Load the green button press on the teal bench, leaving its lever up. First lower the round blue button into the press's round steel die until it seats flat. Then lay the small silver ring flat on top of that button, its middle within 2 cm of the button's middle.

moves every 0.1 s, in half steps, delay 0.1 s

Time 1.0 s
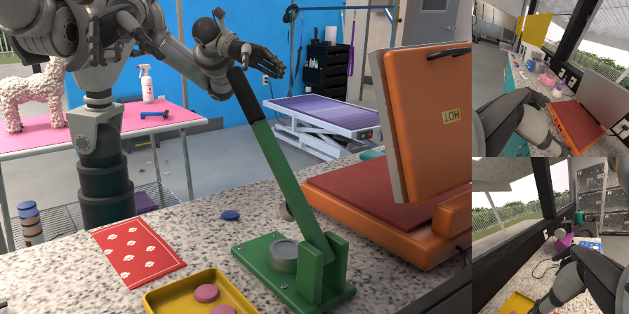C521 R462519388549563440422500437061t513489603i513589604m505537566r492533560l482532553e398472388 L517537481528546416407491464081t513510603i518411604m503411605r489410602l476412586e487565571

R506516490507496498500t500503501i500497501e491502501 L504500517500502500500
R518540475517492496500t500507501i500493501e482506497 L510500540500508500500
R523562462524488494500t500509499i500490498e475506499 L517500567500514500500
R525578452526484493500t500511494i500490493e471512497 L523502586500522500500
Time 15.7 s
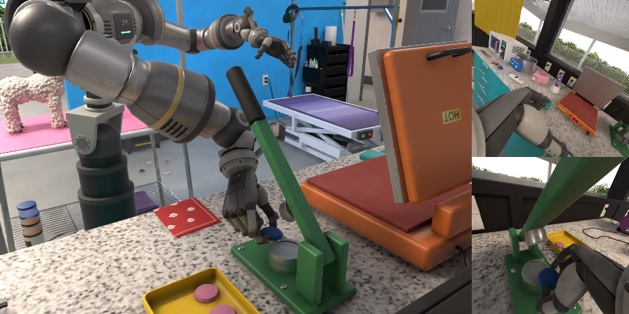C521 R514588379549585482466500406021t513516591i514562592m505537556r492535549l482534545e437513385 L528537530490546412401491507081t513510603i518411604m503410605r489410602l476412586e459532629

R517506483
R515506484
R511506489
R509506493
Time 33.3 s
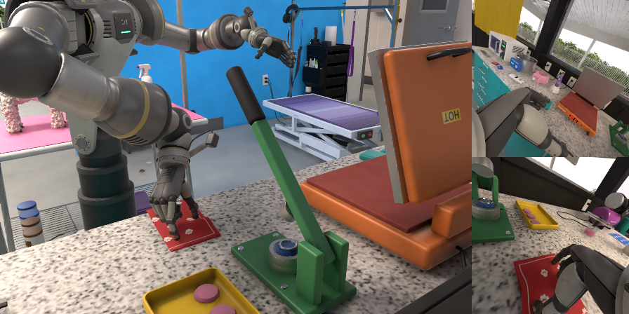C521 R475599405529595489466499406045t512500601i512579602m505537562r492534555l482533550e427520382 L528537530490546412401491507081t513510603i518411604m503410605r489410602l476412586e459532629

R480504456t498503500
R480504458
R477504459
R475504460
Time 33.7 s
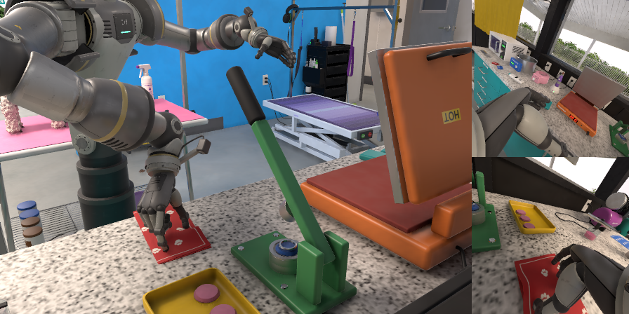C521 R471599397529595489466499406043t512502601i512579602m505537562r492534555l482533550e418518379 L528537530490546412401491507081t513510603i518411604m503410605r489410602l476412586e459532629

R472504461
R471504463
R471502465
R474504468
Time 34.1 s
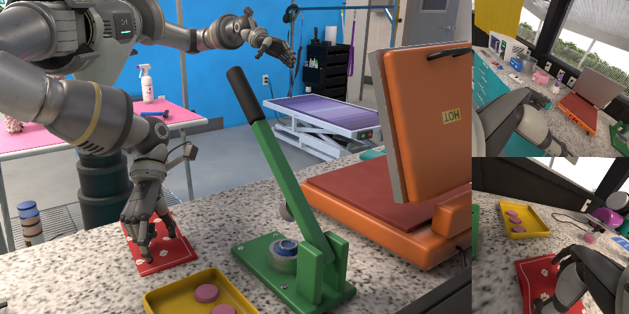C521 R466599389529595489466499406043t512502601i512579602m505537562r492534555l482533550e408518378 L528537530490546412401491507081t513510603i518411604m503410605r489410602l476412586e459532629

R478504474
R480504479
R484504485t498500500
hold
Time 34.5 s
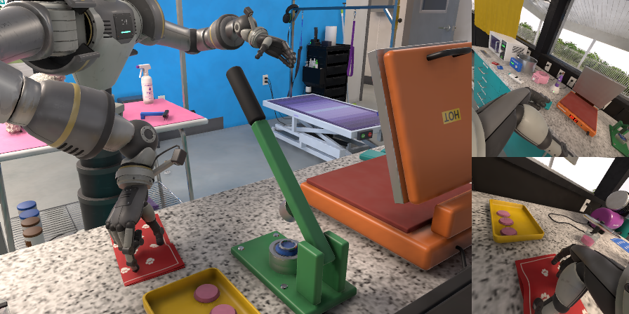C521 R462599384529595488466499406043t512502601i512579602m505537562r492534555l482533550e400517378 L528537530490546412401491507081t513510603i518411604m503410605r489410602l476412586e459532629

R497504497
hold
hold
R498492499t498498502i500502503
R498478499t500495504i500504504
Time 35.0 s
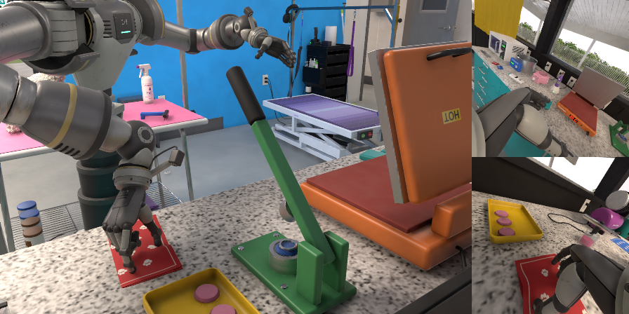C521 R461598383528595488466499406044t512502601i512579602m505537562r492534555l482533550e398517378 L528537530490546412401491507081t513510603i518411604m503410605r489410602l476412586e459532629

R501462498t502493503i501506502
R500450500t502492501i501507499
R500440500t501493499
R500436500
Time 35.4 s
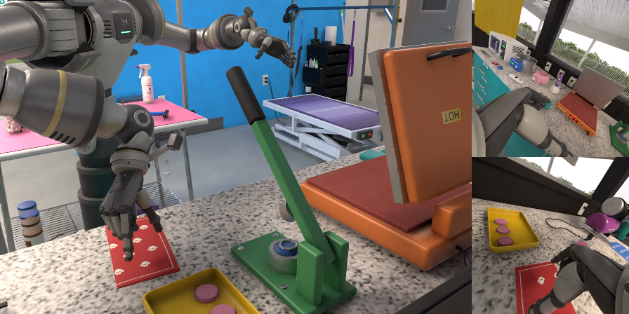C521 R461590383528595488466498406054t513494604i513584605m505537562r492534555l482533550e394516378 L528536530490546412401491507081t513510603i518411604m503410605r489410602l476412586e459532629

R500440500
R500446500
R502458501
R500470500
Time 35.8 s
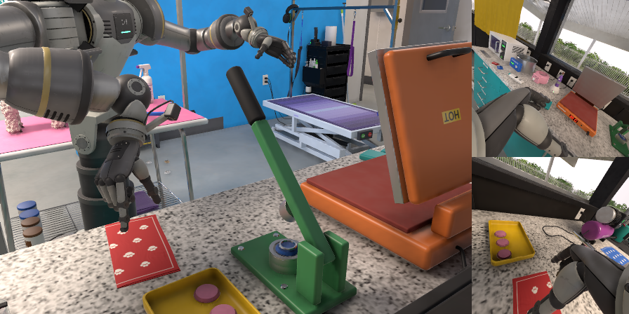C521 R461577383528595488466498406058t513490603i513585605m505537562r492534555l482533550e388515379 L528537530490546412401491507081t513510603i518411604m503410605r489410602l476412586e459532629

R500484500
hold
hold
hold
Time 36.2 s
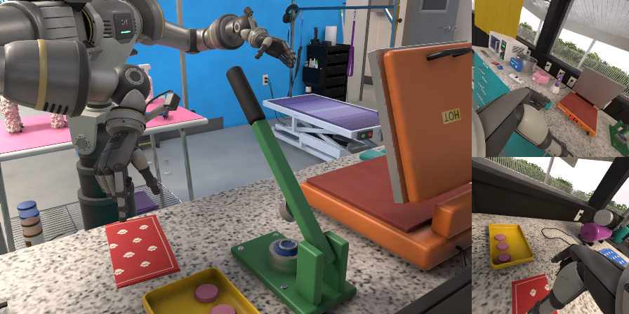C521 R461574383528595488466498406058t513490603i513585605m505537562r492534555l482533550e387514379 L528537530490546412401491507081t513510603i518411604m503410605r489410602l476412586e459532629

hold
hold
hold
hold
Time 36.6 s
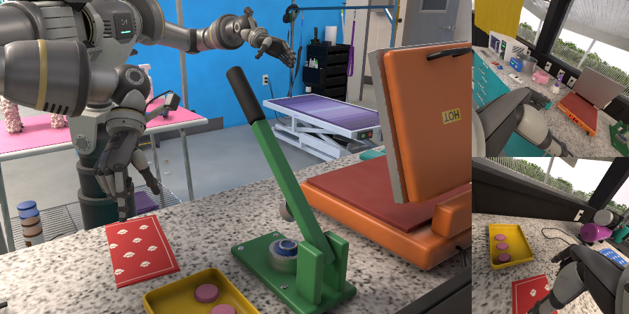C521 R461574383528595488466498406058t513490603i513585605m505537562r492534555l482533550e387514379 L528537530490546412401491507081t513510603i518411604m503410605r489410602l476412586e459532629

hold
hold
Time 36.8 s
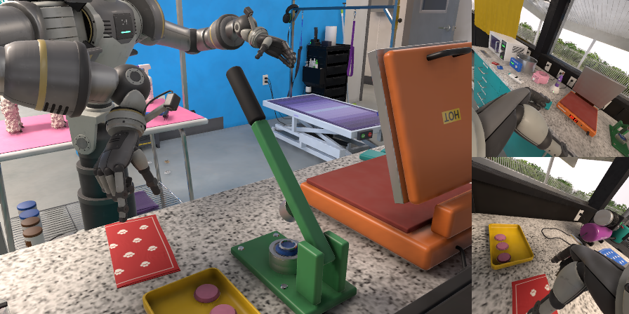C521 R461574383528595488466498406058t513490603i513585605m505537562r492534555l482533550e387514379 L528537530490546412401491507081t513510603i518411604m503410605r489410602l476412586e459532629

hold
hold
hold
hold
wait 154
done
